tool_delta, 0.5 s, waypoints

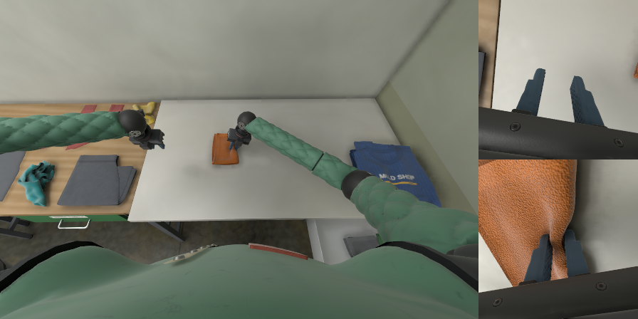R -29 834 586, -31 95 0, 95 31 0, 17. L -348 672 479, 0 97 26, 100 0 0, 33. Base. Head 0 58. Camera 1674, 0 85 52, 100 0 0

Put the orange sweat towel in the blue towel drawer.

R500497503517500500489 L500500500 B500500500 E500500
